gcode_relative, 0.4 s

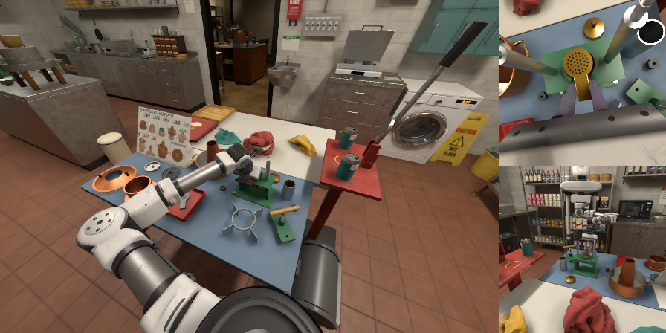R 775 69 149, 45 -14 -88, -30 -95 0, 26. Base. Head 7 41. Camera 254 10 675, 75 9 -66, 12 -99 0

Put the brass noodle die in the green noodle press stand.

G91 G1 X0.3 Y0.8 Z-15.6 A0.0 B0.0 C0.0 S14.4
